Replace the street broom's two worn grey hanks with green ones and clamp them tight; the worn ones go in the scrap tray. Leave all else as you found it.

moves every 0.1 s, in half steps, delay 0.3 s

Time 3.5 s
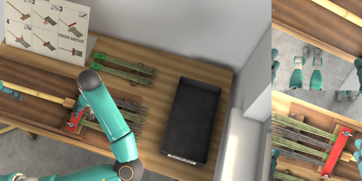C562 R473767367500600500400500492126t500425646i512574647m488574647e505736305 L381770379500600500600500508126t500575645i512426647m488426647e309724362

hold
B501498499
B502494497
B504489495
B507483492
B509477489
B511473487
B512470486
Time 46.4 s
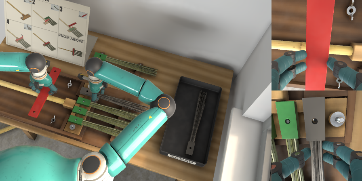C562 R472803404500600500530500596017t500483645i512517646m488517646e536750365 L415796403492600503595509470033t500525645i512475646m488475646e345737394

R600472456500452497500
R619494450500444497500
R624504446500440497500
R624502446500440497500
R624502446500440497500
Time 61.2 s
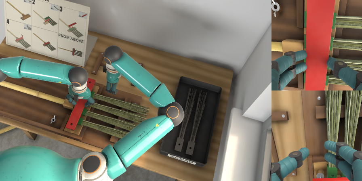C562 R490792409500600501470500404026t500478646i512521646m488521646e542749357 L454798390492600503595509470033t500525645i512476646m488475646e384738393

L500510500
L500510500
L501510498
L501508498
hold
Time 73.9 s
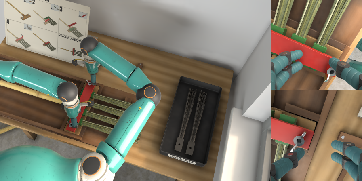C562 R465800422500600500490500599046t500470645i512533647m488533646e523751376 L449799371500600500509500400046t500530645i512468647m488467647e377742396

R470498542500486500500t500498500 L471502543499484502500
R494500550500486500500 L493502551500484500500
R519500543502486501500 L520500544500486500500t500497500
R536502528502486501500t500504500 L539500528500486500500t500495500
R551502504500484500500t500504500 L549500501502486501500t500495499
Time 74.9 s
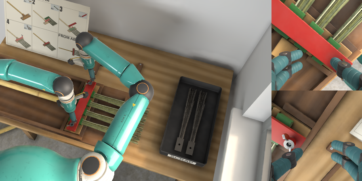C562 R464800427500600500464500593047t500469645i512533647m488533646e520752378 L447800377500600500536500407046t500531645i512468647m488467647e375743396

R445498490500484500500t500496501 L447500492498486499500t500504501
R446500513500484500500 L447502516498486499500t500503500
R462500536500486500500t500499500 L464500536499486502500e457496501
R483500547500486500500 L485500548499486502500
R512500545500486500500t500503499 L515500545500486500500t500496500
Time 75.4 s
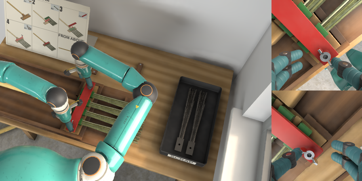C562 R454800420500600500450500586052t500464646i512533647m488533646e516751380 L438800370501600500549500413052t500537646i512468647m488467647e367742397

R533502533500486500500t500504499 L534502534502484501500
R549502511502486501500t500504499 L547502509502484501500t500495500
R552502486502484501500t500503499 L550500484500484500500
R535502461500484500500 L535500461501486498500
R513502448500484500500e534492480 L513500448501486498500t500502500
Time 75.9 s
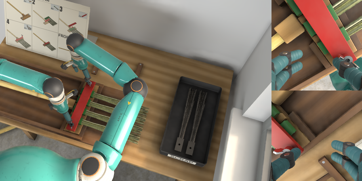C562 R455800429500600500440500580050t500466645i512533647m488533646e514752382 L440800378500600500560500420049t500534646i512468647m488467647e368742396

R486502448500486500500t500496501 L484500447500486500500t500504500
R464500457500486500500t500495501 L463500456500486500500t500504500
R448500480498486499500t500495501 L448500480500486500500t500504500
R443498504498486499500t500497501 L447500506499486502500t500502500
R456500527500484500500 L458502531499486502500
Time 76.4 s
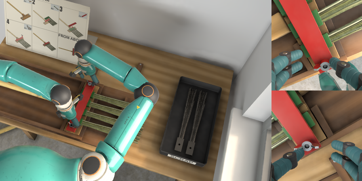C562 R459801419500600500429499571048t500468645i512533647m488533646e520751378 L443800368500600500570500429048t500532645i512468647m488467647e372740396

R477502545500484500500t500502500 L477502545500486500500
R505502548500486500500t500504500 L503502547500484500500t500496500
R526500539502486501500t500505500 L528502540500484500500e518496498
R546502518502486501500 L548502519500484500500t500497500
R553502494500486500500t500502499 L553500494500484500500
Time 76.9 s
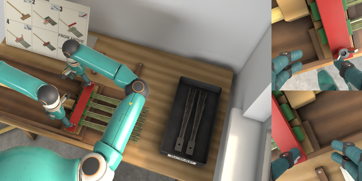C562 R449801423500600499420501560055t500461646i512533647m488533646e510752383 L433800372500600500578500438054t500538646i512468647m488467647e362741397

R542502466500484500500 L540500467500486500500
R523500450500484500500t500498500 L522500449502486501500
R496502448500484500500t500495501e521496488 L494500447500486500500
R473500456500486500500t500495501e501492498 L473500456500486500500t500503501
R464500472500486500500t500496500 L464500474500486500500t500503501
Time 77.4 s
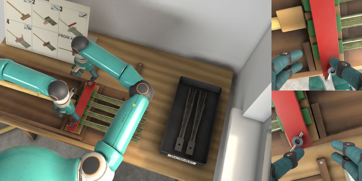C562 R459801423500600500412500548046t500470645i512533647m488533646e519753378 L443800372500600499587500450047t500531645i512468647m488467647e373739395

R469500488500486500500t500498500 L470500491500486500500t500502500
R482500497t500501500 L481502499
L493500500t500498499
R497500500t500504500 L498500499500500500500t500496499
Rt500505499 Lt500495499
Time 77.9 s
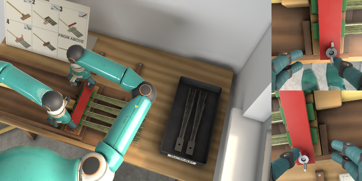C562 R453801415500600500407500536054t500462646i512533647m488533646e518752379 L437800364500600500593500462054t500538646i512468647m488467647e369737395

Rt500506499 L499500502
Lt500495500
Rt500506499 Lt500494500
hold
Rt500506499 Lt500494499
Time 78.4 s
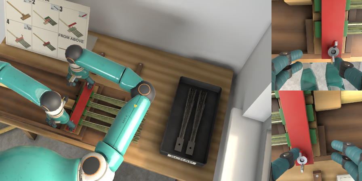C562 R453801415500600500407500536053t500463646i512533647m488533646e518752379 L437800364500600500593500462053t500537645i512468647m488467647e369737395

Rt500506500
Rt500506500
Rt500506500
Rt500506499
Lt500495499
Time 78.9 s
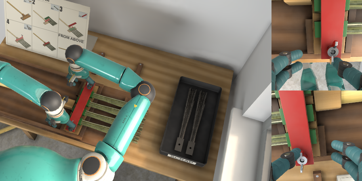C562 R453801415500600500407500536051t500465646i512533647m488533646e518752379 L437800364500600500593500462050t500535646i512468647m488467647e369737396

hold
hold
hold
R514500498t500502500i500493500m500494500 L514500500t500498500i500507500m500507500
R530500497500502500500t500501500i500488500m500488500 L529500501i500502500m500502500
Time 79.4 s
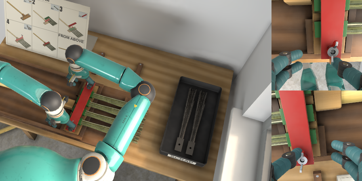C562 R453801415500600500407500536050t500466646i512533647m488533646e518752379 L437800364500600500593500462050t500534645i512468647m488467647e369737396

R536500501500512500500t500499500i500488500m500488500 L534500504500506500500t500496499i500504499m500504499
R531502508500524500500t500505499i500499499m500499499 L530500509500512500500t500490498i500507498m500507498
R522502511500526500500t500504500i500497500m500498500 L523500509500512500500t500497500i500504500m500504500
R516502509500520500500t500510500i500498500m500498500 L515502506500508500500t500497501i500504501m500504501
Rt500502500i500495500m500495500 L508502503501504498500t500498501i500503501m500503501
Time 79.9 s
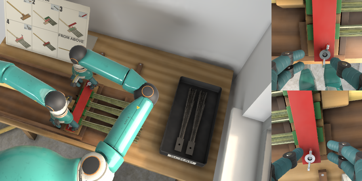C562 R459801415500600500410500544038t500468645i512523647m488523646e522752376 L443800365500600500591500458039t500529644i512473646m488472646e374738395

R504500501500504500500t500502500i500498500m500498500 Li500504500m500504500
Rt500502500i500499500m500499500 Lt500496500m500504500
Rt500508498i500496499m500496499 L500498500t500497499i500503499m500503499
Rt500501500i500499500m500500501 Lt500492498i500507498m500507498
Rt500504499i500496499m500496499 Lt500499500i500501500m500501500
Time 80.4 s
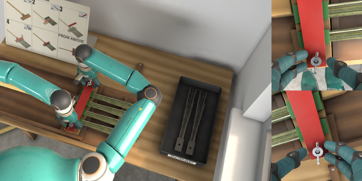C562 R462801416500600500415500553029t500474645i512520646m488521646e524752376 L445801366500600500589500455030t500524645i512478647m488478647e376739395

Rt500502501i500496500m500496500 Lt500499501i500501501m500502501
Rm500495500 Lt500499501i500502501m500502501
Rt500503501i500497501 Lt500497501i500504501m500504501
Rt500504501i500496501m500496501 Lt500496500i500505500m500505500
Rt500505500i500496500m500496500 Lt500496500i500505500m500505500
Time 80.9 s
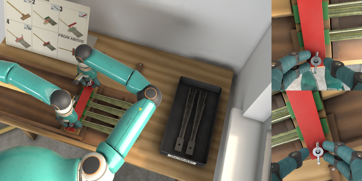C562 R462801416500600500415500553020t500480645i512516646m488517646e524752376 L445801366500600500589500455022t500521645i512481646m488481646e376739395

Rt500505500i500495500m500501500 Lt500495500i500505500m500506500
Rt500506500i500494500m500501500 Li500505500m500505500
Rt500502499i500498499m500497499 Lt500501500i500505500m500500499
Rt500511495i500492496m500488496 Lt500493497i500505498m500507497
Rt500519490i500486493m500482493 Lt500483492i500513494m500514494
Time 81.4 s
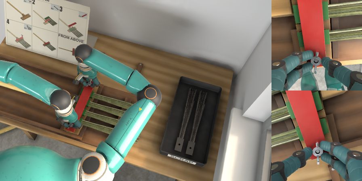C562 R462801416500600500415500553011t500485646i512512647m488515647e524752376 L445801366500600500589500455012t500516646i512487647m488487647e376738395

Ri500486493 Lt500476488i500517491m500520491
Lt500481491i500513494m500515493
R500500500500514500500t500518491i500485493m500483493 L500502500500516500500m500516494
R500500500500542500500t500521489i500483492m500481491 L498502499500546500500t500481491i500513494m500517493
R498500499498562499500t500523488i500482491m500479490 L498502499499568502500t500482492m500516493
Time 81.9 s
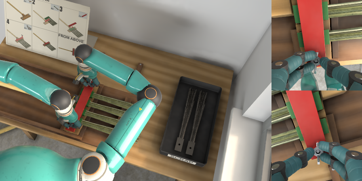C562 R462801416500600500415500553007t500488645i512510646m488513646e524752376 L445800366500600500589500455006t500513644i512491646m488489646e376738395

R500504500497568500500m500482491e501492498 L498502499499574502500
R498504499499570502500i500484492m500481491 L498502499500574500500t500484493i500511495m500514494
R500504497500570500500t500519489 L498502499502574501500e500506503
R500504497500570500500 L500504500502576501500t500489495m500511495
R500504497499570502500 L500506500500576500500
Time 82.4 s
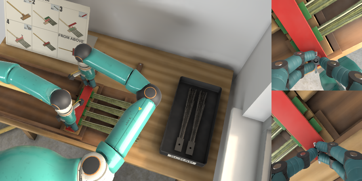C562 R461801416500600500458500591000t500493642i512507645m488510646e523751376 L445800365500600500547499412000t500508642i512489646m488492646e376742396

R498504499499570502500 L498506499500576500500t500489495i500514494m500511495
R498504499500572500500 L498506499500576500500
R500506497500572500500m500477489 L500506497500576500500t500487494i500517493m500512495
R500506497499572502500e501494498 L500506497500576500500
R498506499499572502500 L500506497502576501500t500486493i500519492m500512494
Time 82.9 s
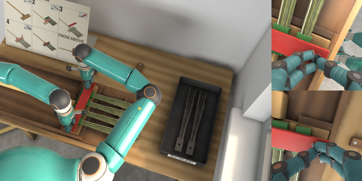C562 R461801416500600500514500599000t500493642i512504644m488513647e523750376 L445800366500600500488500401000t500508642i512487647m488493645e376745396

R500506497500572500500 L500508497502576501500
R500506497500556500500i500491495m500473487 L500508497500560500500t500484492i500523490m500512494
R500506497500530500500i500492496m500474488 L500508497500534500500t500484491i500524489
Lt500483491i500526488
hold
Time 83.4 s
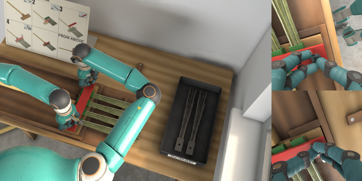C562 R461801417500600500567500574000t500493642i512501643m488516647e523749376 L444800366500600500433500426000t500508643i512484648m488500642e376747397

Lt500481489i500527487
Rt500510495i500496498m500486495 Lt500490495i500514495m500503498
R499504494t500499500i500499500m500499500 L501506496t500501500i500501500m500501500
R499502494t500498500i500501500m500501500 L501504496t500502500i500499500m500499500
R501502496t500497500i500503500m500502500 Lt500503500i500498500m500497500
R500500497t500495501i500504500m500502500 L500502497t500504501i500497500m500496500
R500498497t500489502i500514501m500506499 L500498497t500511502i500495499m500485502
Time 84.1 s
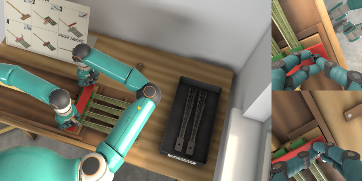C562 R461801417500600501569499572000t500493642i512502644m488518648e523749376 L444800366500600500429500429000t500508642i512482649m488500643e376748396

R500488497t500475503i500522502m500514498 L500488497t500525503i500488497m500474503e496486499
R501474498t500468502i500534502m500523497 L498474499t500534502i500479496m500472503
R503454500500496500500t500477502i500528502m500519499 L496454502500496500500t500524501i500481497m500473502
R508434499500488500500t500489501i500517502m500509500 L492436504500488500500t500511500i500490499
R521424498500472500500m500500501 L483424510500472500500i500498501m500490501
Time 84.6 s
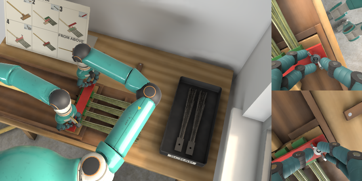C562 R461799416500600500570500571029t500477644i512517645m488528647e523748376 L444798365500600500428500430029t500524644i512473647m488483645e376745396

R537424497500450500500i500501500m500497500 L468422517500450500500i500502501
R545432495500440500500e517470480 L460430521500440500500
R542440496498442499500m500499500e517462476 L463440520500442500500
R534454497498452499500e514464478 L471454516499452502500
R524466497500466500500 L479468512499466502500
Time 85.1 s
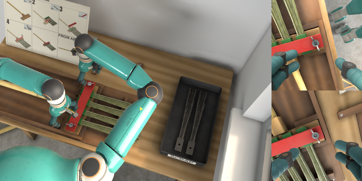C562 R467781415500600500549500587062t500460646i512539647m488540647e525740372 L439780368500600500450501414063t500541645i512460646m488461647e369734394

R514484498500482500500 L488484506500482500500
R507492500500492500500 L495492504
L497498500500498500500
L500500500
hold
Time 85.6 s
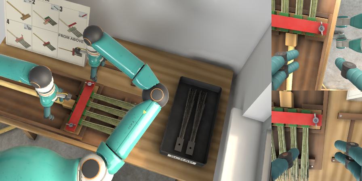C562 R473771415500600500518500598062t500460646i512539646m488539647e528735368 L433771372500600500480500402063t500541645i512461647m488461647e363728393

hold
hold
hold
hold
hold
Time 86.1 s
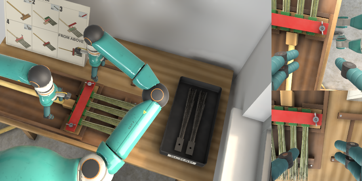C562 R474771415500600500518500598062t500460646i512539646m488539647e528735369 L433770372500600500481500402063t500541645i512461647m488461647e363728393

hold
hold
hold
hold
hold
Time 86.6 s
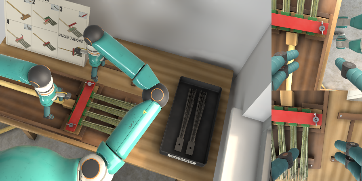C562 R473771415500600500518500598062t500460646i512539646m488539647e528735369 L433771372500600500481500402063t500541645i512461647m488461647e363728393

done
